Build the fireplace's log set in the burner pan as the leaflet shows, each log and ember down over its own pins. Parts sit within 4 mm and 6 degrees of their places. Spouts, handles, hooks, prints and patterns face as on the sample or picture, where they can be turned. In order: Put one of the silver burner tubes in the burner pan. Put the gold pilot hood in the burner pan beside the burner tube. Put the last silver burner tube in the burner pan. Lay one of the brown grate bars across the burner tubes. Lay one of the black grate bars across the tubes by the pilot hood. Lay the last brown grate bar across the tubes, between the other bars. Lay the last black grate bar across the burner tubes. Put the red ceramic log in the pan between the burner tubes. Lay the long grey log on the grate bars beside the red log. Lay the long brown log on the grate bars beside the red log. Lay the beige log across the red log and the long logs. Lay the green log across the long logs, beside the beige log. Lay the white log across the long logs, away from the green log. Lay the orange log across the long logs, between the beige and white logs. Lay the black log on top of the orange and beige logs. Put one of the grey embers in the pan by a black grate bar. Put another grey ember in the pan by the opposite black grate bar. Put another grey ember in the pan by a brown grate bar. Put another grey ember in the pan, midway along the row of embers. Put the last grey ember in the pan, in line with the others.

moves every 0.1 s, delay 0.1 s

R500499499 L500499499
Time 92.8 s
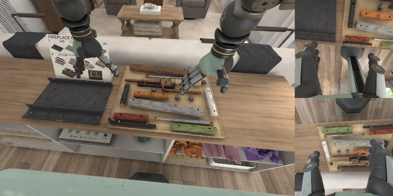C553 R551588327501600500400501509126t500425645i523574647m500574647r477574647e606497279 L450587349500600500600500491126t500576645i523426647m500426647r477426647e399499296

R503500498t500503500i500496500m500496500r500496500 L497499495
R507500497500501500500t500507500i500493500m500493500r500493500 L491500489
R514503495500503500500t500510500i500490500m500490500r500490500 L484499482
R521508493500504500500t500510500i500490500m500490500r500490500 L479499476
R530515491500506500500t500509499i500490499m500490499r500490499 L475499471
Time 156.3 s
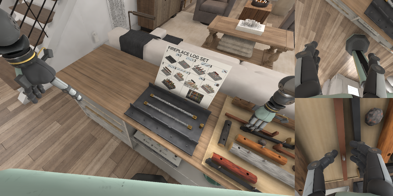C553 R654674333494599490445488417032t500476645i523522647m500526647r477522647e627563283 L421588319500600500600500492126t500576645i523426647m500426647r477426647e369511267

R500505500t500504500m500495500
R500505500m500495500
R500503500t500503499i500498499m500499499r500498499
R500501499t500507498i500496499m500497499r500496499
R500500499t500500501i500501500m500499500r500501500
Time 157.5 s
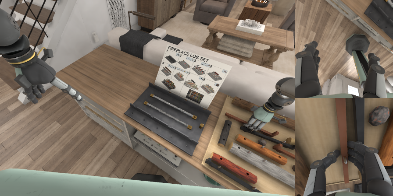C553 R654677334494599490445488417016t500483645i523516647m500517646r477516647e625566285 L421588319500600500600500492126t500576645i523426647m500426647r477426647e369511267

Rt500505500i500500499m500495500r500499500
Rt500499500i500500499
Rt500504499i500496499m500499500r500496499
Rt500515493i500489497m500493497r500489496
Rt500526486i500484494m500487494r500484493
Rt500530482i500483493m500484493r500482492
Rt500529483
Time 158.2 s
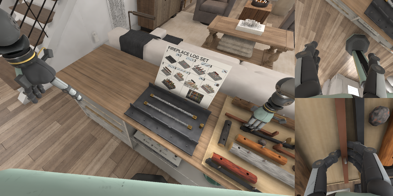C553 R654677334494599490445488417010t500486644i523514646m500514646r477513647e625566285 L421588319500600500600500492126t500576645i523426647m500426647r477426647e369511267

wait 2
R499494498
R499488498
R499478499
R496470499
R489464499500501500500
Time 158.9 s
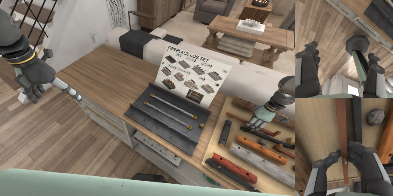C553 R654671333494599490445488417010t500486644i523514646m500514646r477513647e628560282 L421588319500600500600500492126t500576645i523426647m500426647r477426647e369511267

R480464498500503500500
R467472498500504500500
R457481498500505500500
R449490498500507501500
R445495499499508501500
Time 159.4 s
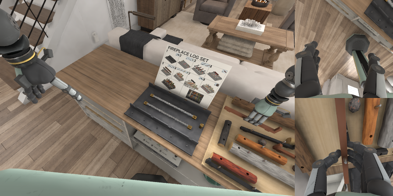C553 R638658333493599491439488421010t500486644i523514646m500514646r477513647e634553273 L421588319500600500600500492126t500576645i523426647m500426647r477426647e369511267

R444497502499510500500
R443498505500513500500
R446499509500516501500e491502514
R446500514500519501500
R447500516500521500500
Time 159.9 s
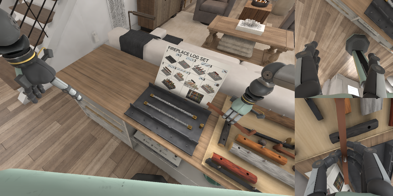C553 R606659337490599493420488441010t500486644i523514647m500514646r477513647e631554279 L421588319500600500600500492126t500576645i523426647m500426647r477426647e369511267

R446500517500522500500
R446497519500523501500
R447497518500523501500
R448498517500523500500e476507525
R447499518501523500500e472506528
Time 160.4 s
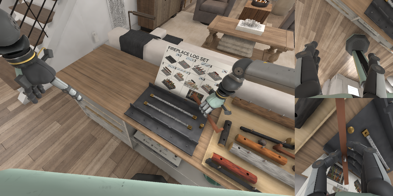C553 R580659346488599496404488475010t500486644i523514647m500514646r477513647e621559291 L421588319500600500600500492126t500576645i523426647m500426647r477426647e369511267

R447498518501522500500
R446498518500523500500
R447499518500523500500
R448498518500522500500
R449498517500522501500
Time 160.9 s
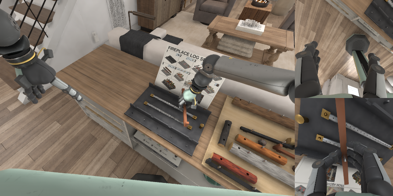C553 R548660358489599502403489521010t500486644i523514647m500514646r477513647e602564305 L422588319500600500600500492126t500576645i523426647m500426647r477426647e369511267

R449498517501522501500
R455501515501520500500e457506518
R460504513500517500500e459504514
R473507509500512500500
R483508506501508500500t500527485i500482493m500484493
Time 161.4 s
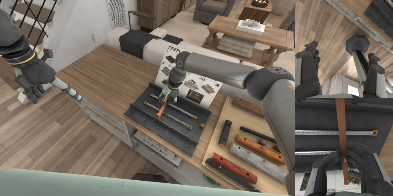C553 R526662366490599505414489550010t500486644i523514647m500514646r477513647e582568313 L422588319500600500600500492126t500576645i523426647m500426647r477426647e370511267

R493507502
R498505499
hold
hold
hold
